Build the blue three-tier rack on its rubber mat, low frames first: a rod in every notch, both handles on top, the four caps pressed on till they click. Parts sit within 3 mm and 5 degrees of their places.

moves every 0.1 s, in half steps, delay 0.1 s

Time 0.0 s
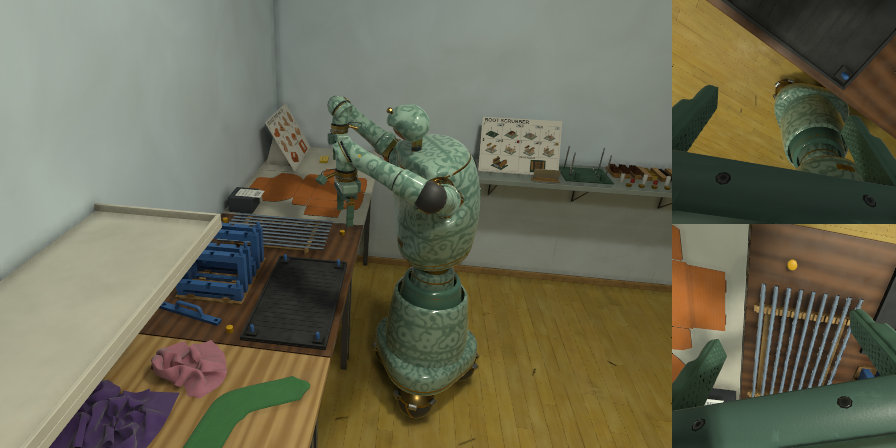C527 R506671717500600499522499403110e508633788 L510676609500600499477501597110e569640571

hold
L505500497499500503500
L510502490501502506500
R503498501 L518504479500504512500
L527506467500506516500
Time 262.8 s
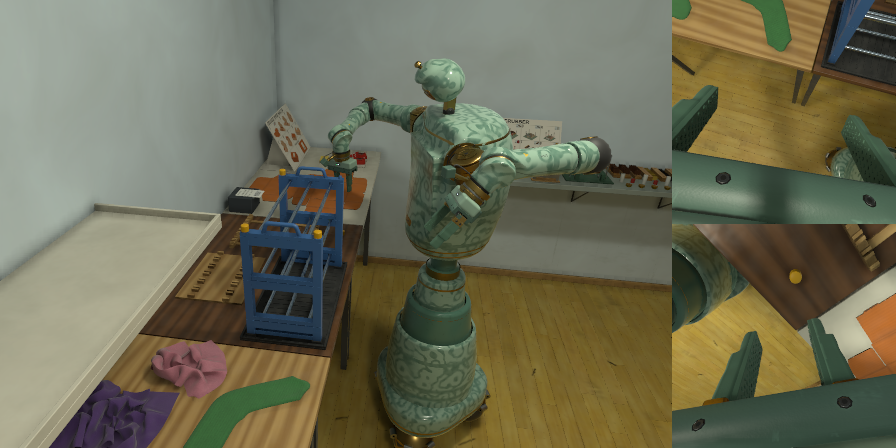C527 R511697709508600503419505558042e539630770 L557639510438578492507515599110e658598543

R498608513495472507500
R498606513495472507500
R499594510495476507500
R499584507497482506500e498528492
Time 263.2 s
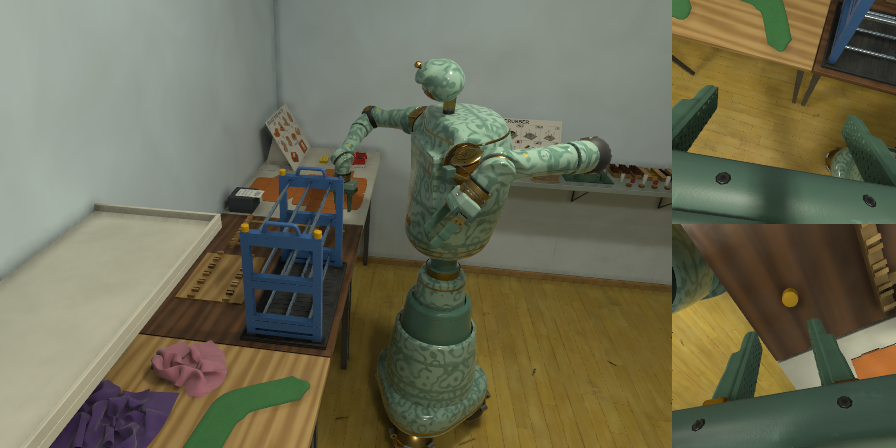C527 R511721712503600501408503539042e541639770 L557639510438578492507515599110e658598543

R498560505498488505500e495518491
R497536504
R499516503499498503500
hold
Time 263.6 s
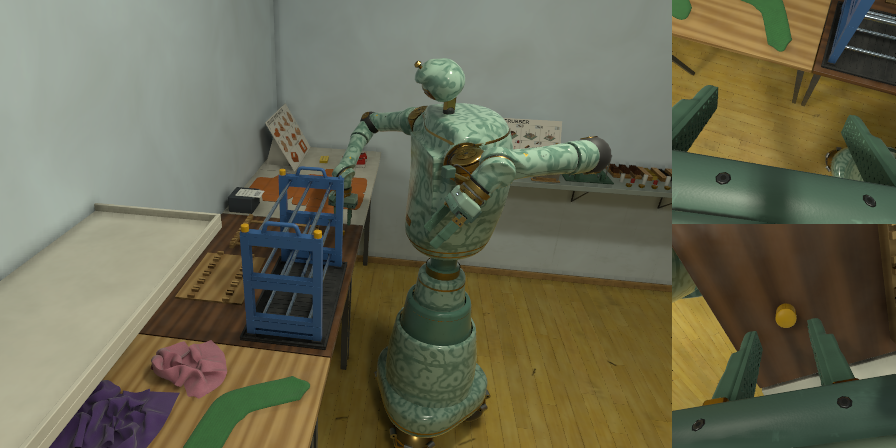C527 R511734713500600500405500530042e540644768 L557639510438578492507515599110e659598543

R500500500
hold
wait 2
R498504501
R498512501
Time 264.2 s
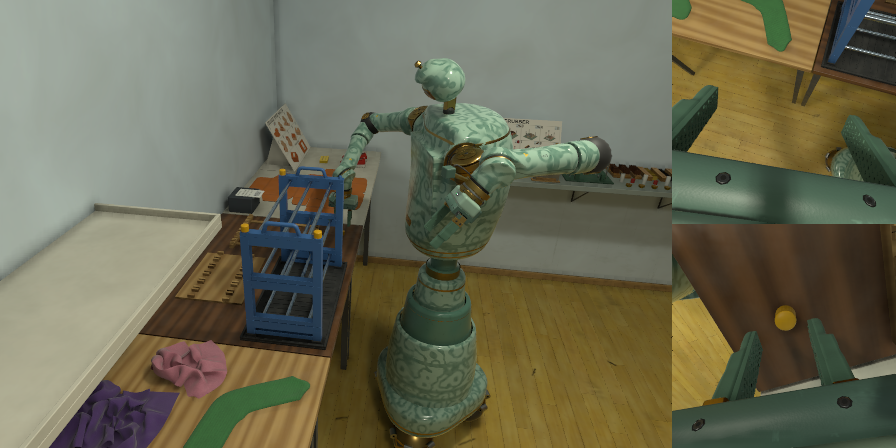C527 R511735713499600500405500530042e540644768 L557639510438578492507515599110e658598543

R498524501
R498532501
R500534500502500499500
R500532500
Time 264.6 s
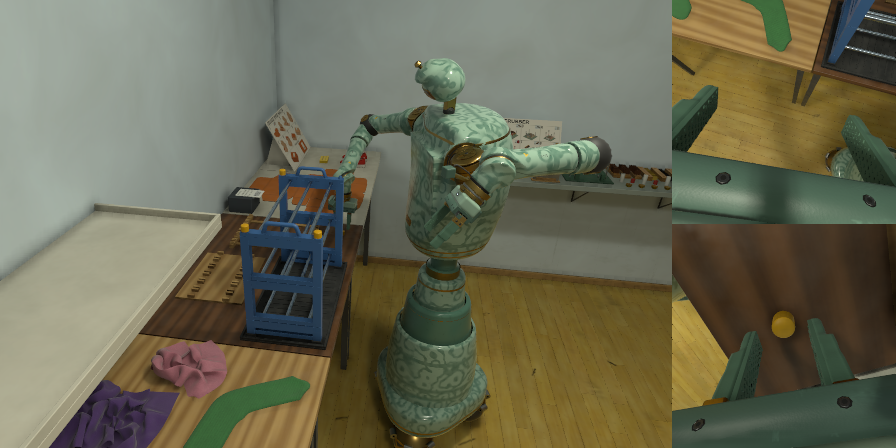C527 R510741713500600500405500530042e539647766 L557639510438578492507515599110e658598543

R500526500
R500516500
hold
R500502500
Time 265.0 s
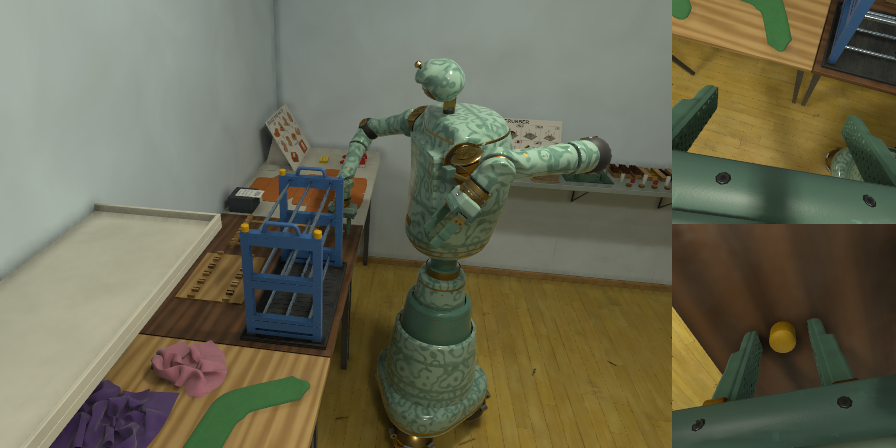C527 R510745713500600501405500530042e538649765 L557639510438578492507515599110e658598543

hold
hold
R500500500500500500460
R500500500500500500460
R500498500500500500473
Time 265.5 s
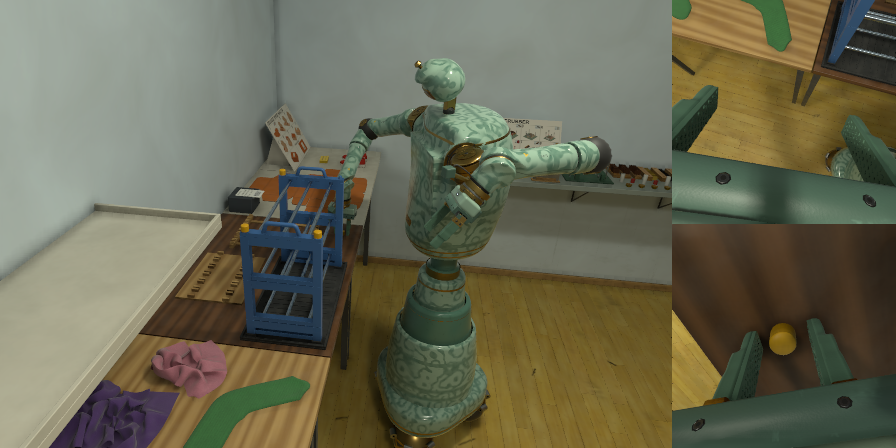C527 R510746713500600501405500530027e538649765 L557639510438578492507515599110e659598543

hold
hold
R500488500
R502472499
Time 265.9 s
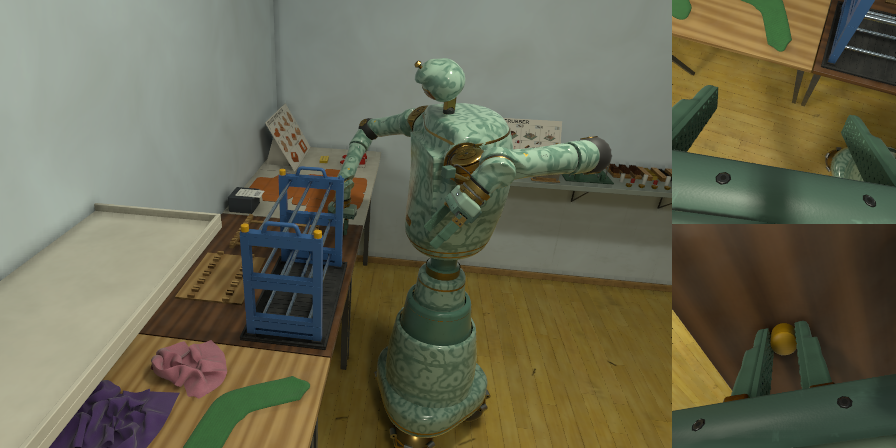C527 R510746713500600501405500530021e538649765 L557639510438578492507515599110e659598543

R501450493
R499432487500502500500
R498416476500504500500
R498408464500506500500
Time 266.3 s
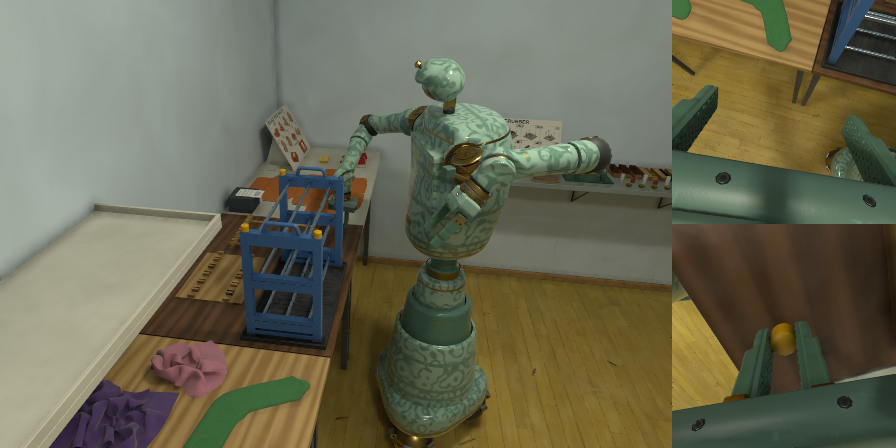C527 R510736712499600500405499530021e539645767 L557639510438578492507515599110e659598543

R497402454499508498500
R499402448501508497500
R497404445502508499500
R497406445502510499500e459466472
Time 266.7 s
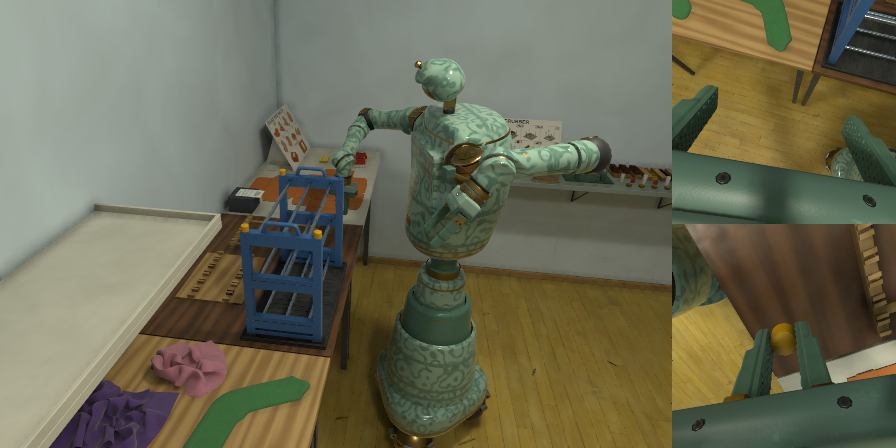C527 R509715702499600500406499535021e536639766 L557639510438578492507515599110e659598543

R497406445499510498500e458458470
R498402442499510498500e457458464
R497404440499508498500e457464455
R496406438500508500500
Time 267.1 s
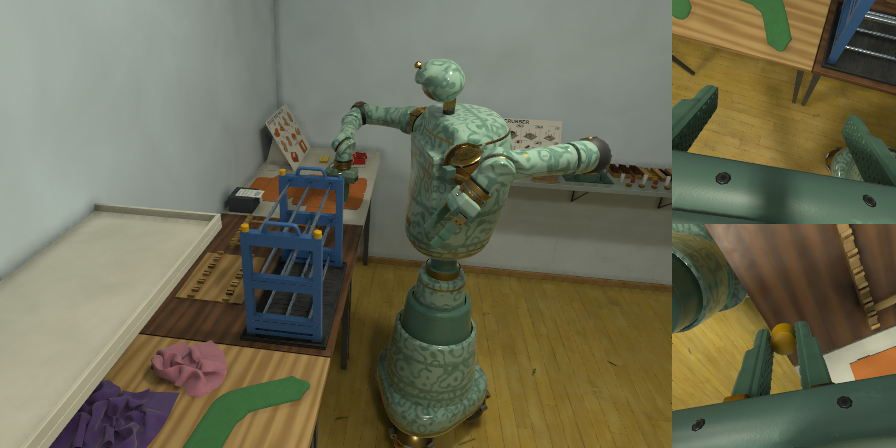C527 R509692689500600500410500543021e525629758 L557639510438578492507515599110e658598543

R496408438500510500500
R497408440502510499500
R497408437500510500500
R496408436500510500500
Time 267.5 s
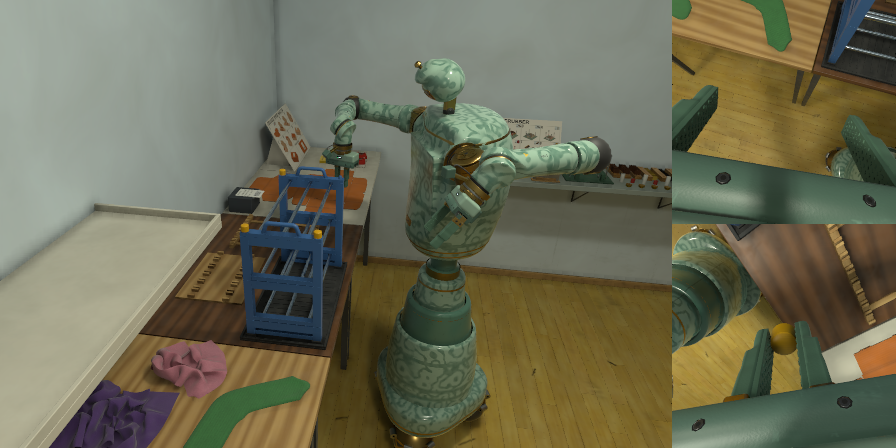C527 R508675678500600500412500548021e519622749 L557639510438578492507515599110e658598543

R496412436499510498500
R495416434499512498500
R495430429500512500500
R495444425500512500500
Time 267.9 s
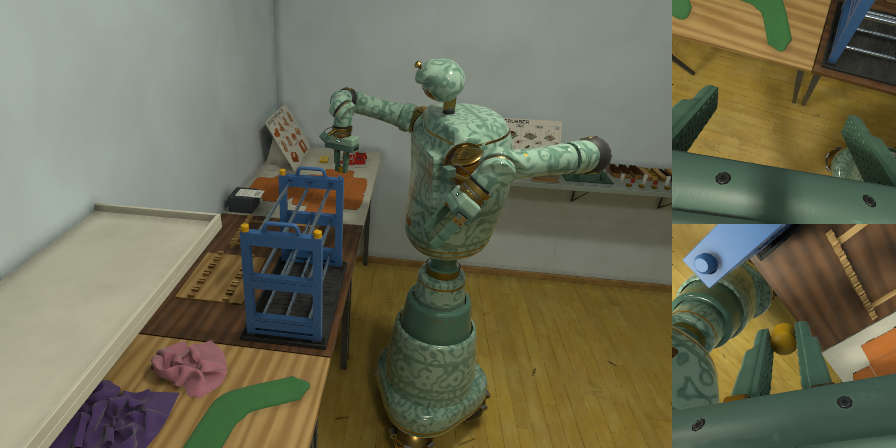C527 R507656664501600500416501555021e513611735 L557639510438578492507515599110e658598543

R495466429498512501500
R497484440498510501500
R499500462498506501500
R500506479
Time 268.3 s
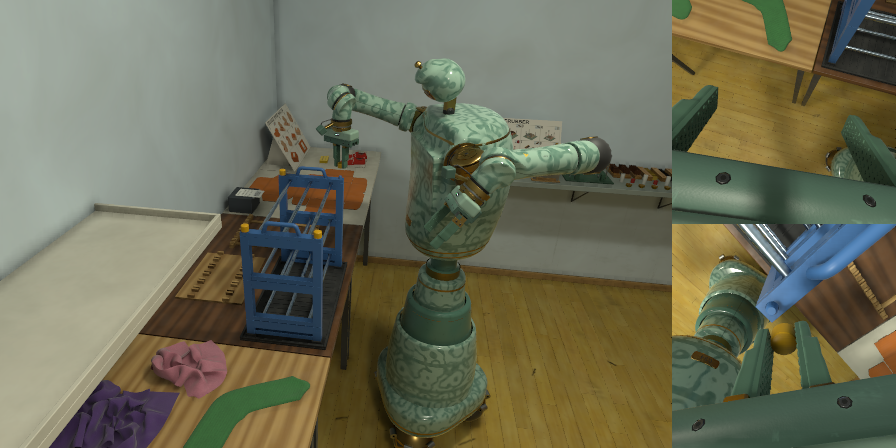C527 R507648649501600500421501562021e510605720 L557639510438578492507515599110e658598543

R498506492500502500500
R499502498
hold
hold
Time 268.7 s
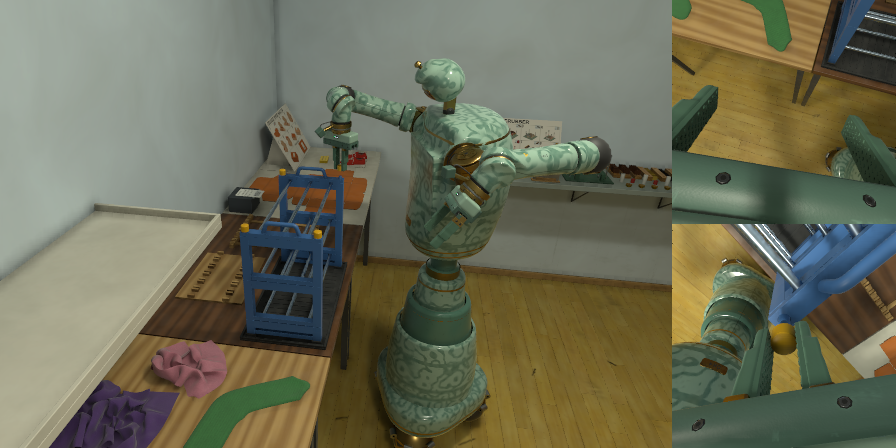C527 R506649646501600500422501563021e509606717 L557639510438578492507515599110e658598543

R501502502
R500504500
R500510500499500503500
R500516500
R501520502
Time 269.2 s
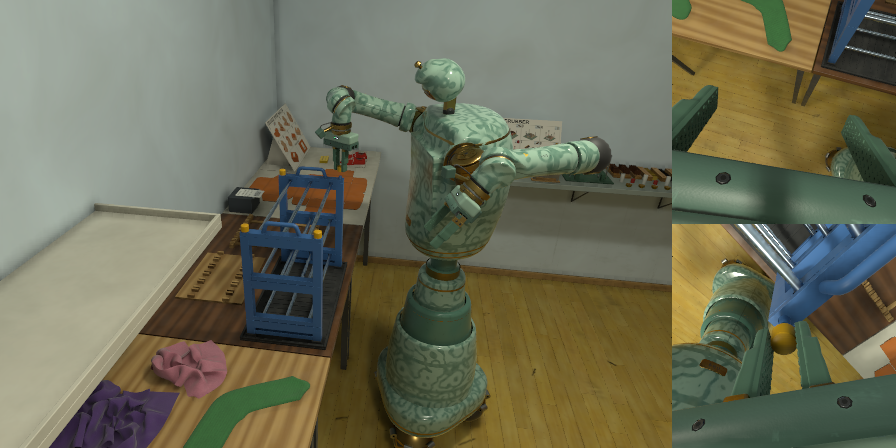C527 R506650646500600500422500563021e509607717 L557639510438578492507515599110e658598543

R501522502
R500522500
R500520500
R500516500
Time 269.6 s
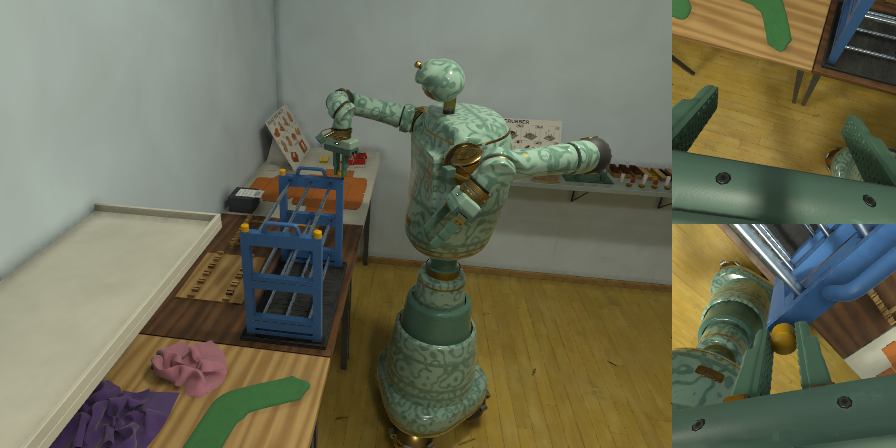C527 R506654646500600500422500563021e508610717 L557639510438578492507515599110e658598543

R501512502
R501512502
hold
hold
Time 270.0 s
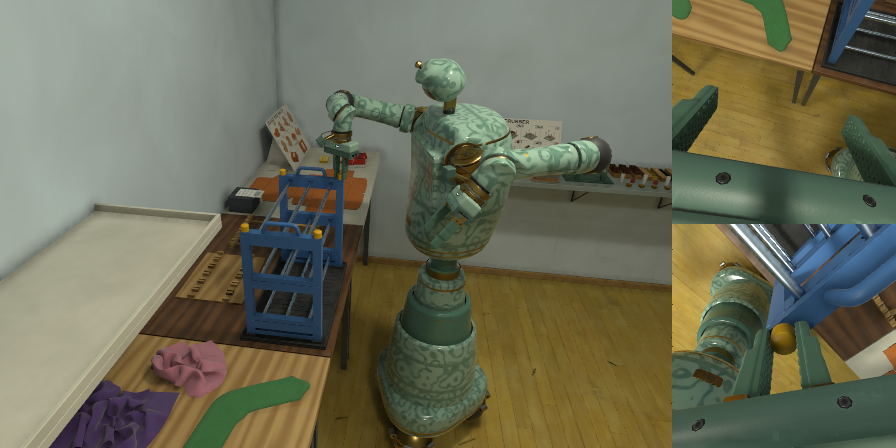C527 R506656646499600500422500563021e508611718 L558639510438578492507515599110e658598543

hold
R500506500
R500502500
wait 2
R501496502
R501490502
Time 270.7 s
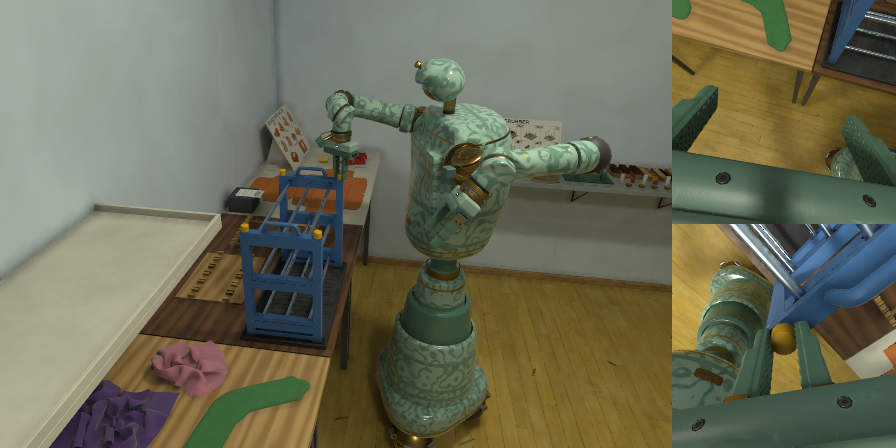C527 R506656646500600500422500563021e508611718 L557639510438578492507515599110e658598543

R500490500
hold
hold
R502502499
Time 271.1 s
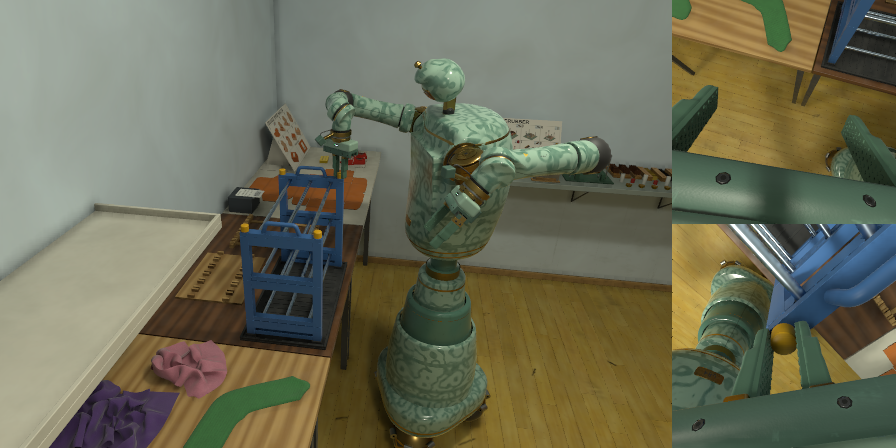C527 R506655646500600500422500563021e508610718 L557639510438578492507515599110e658598543

R503508501
hold
hold
R500502500
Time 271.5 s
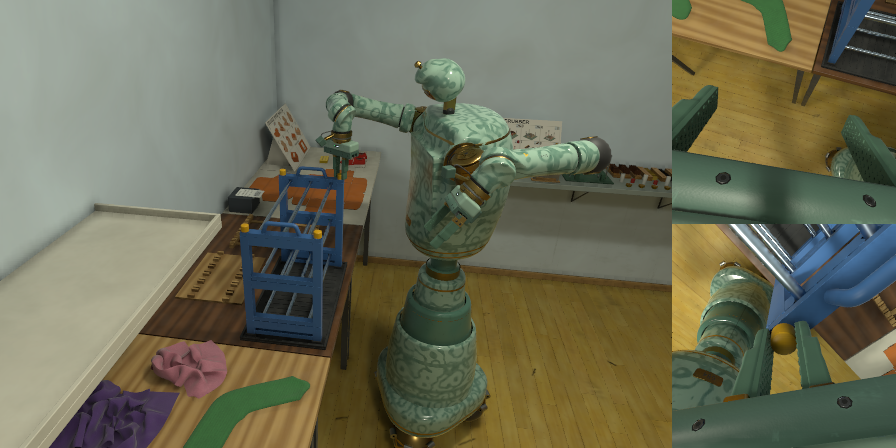C527 R506656646500600500422500563021e508611718 L557639510438578492507515599110e658598543

hold
R500502500500500500515
hold
hold
hold
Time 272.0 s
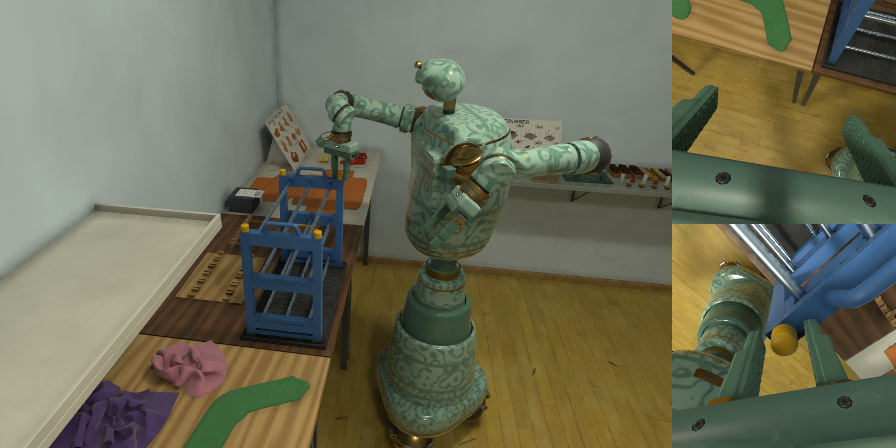C527 R506657646500600500422500563036e508611718 L557639510438578492507515599110e658598543

R501498502
R501490502
R500480500
R502468503
R508458507
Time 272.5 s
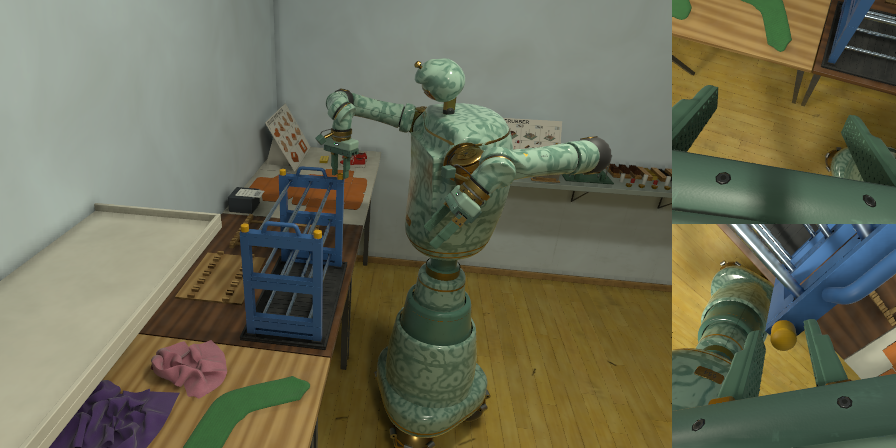C527 R506654646500600500422500563036e508610718 L557639510438578492507515599110e658598543

R518456515
R528456526
R540464539
R549474548e510498538
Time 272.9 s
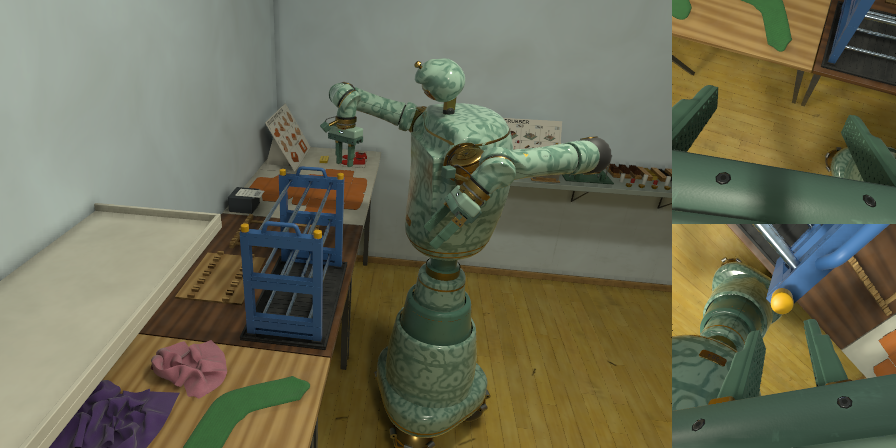C527 R511644650499600499422500563036e510604721 L557639510438578492507515599110e658598543

R557480553e511502544
R557486553
R551488547
R542492539
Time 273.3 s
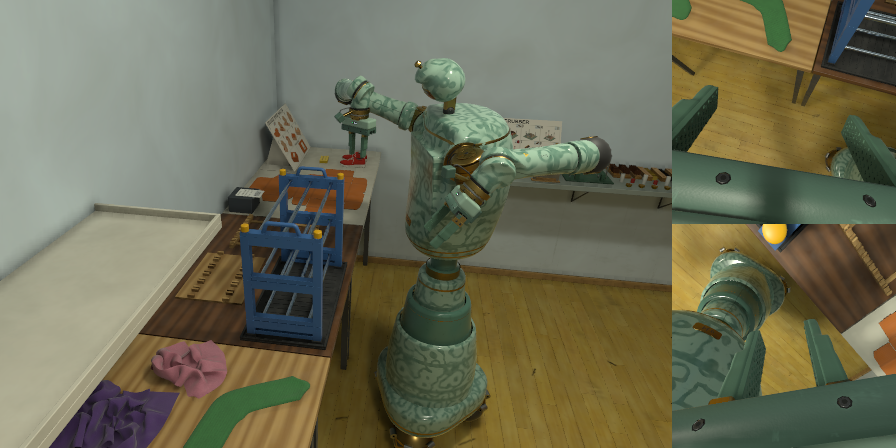C527 R524640662499600499422500563036e513603732 L558639510438578492507515599110e658598543

R529494527
R520496519
R510498510
hold
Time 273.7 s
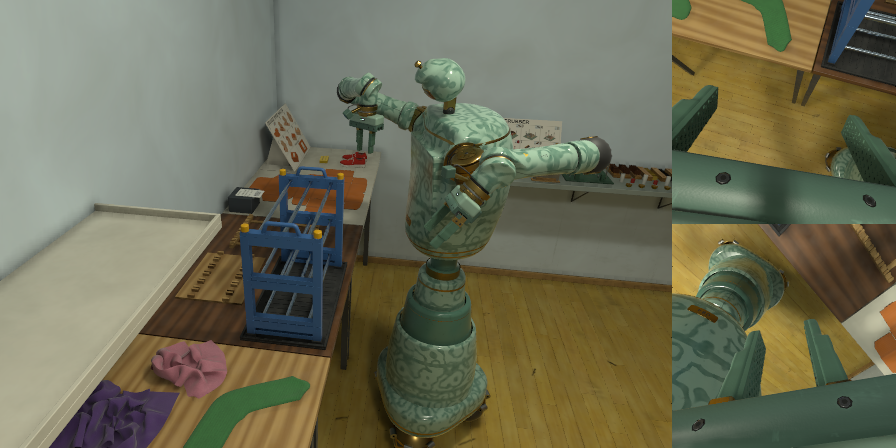C527 R528640666499600499422500563036e515603735 L557639510438578492507515599110e658598543

hold
hold
hold
hold
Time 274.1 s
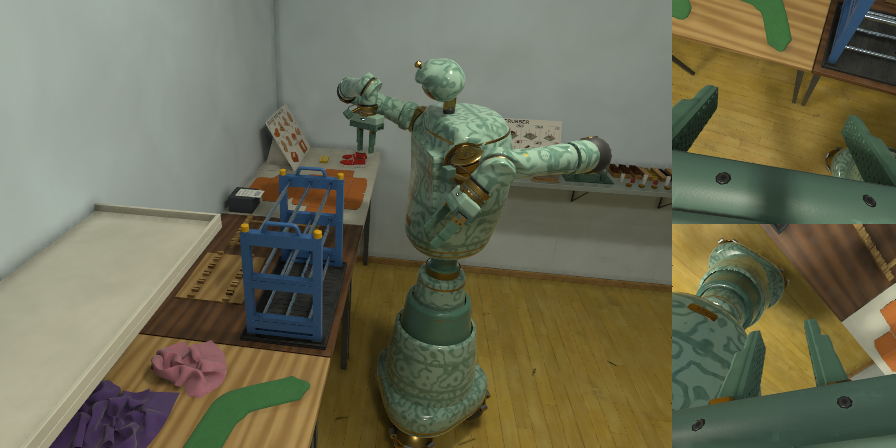C527 R528640666500600500422500563036e515603735 L557639510438578492507515599110e658598543

hold
hold
hold
hold
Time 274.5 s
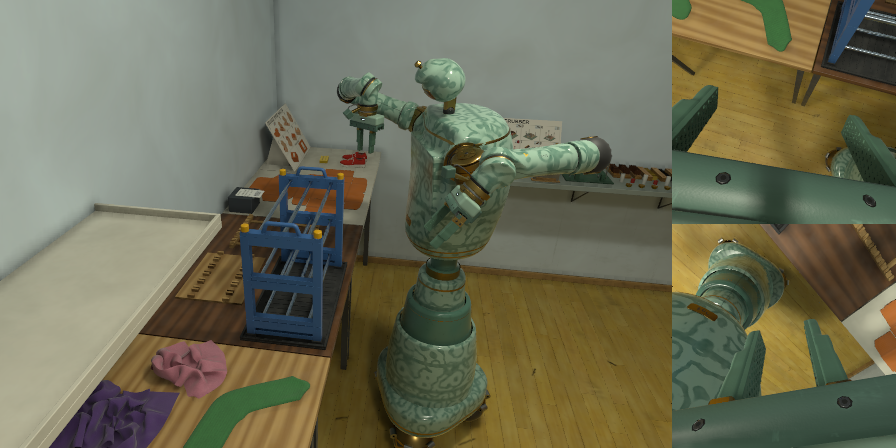C527 R528640666500600500422500563036e515603735 L557639510438578492507515599110e658598543

done
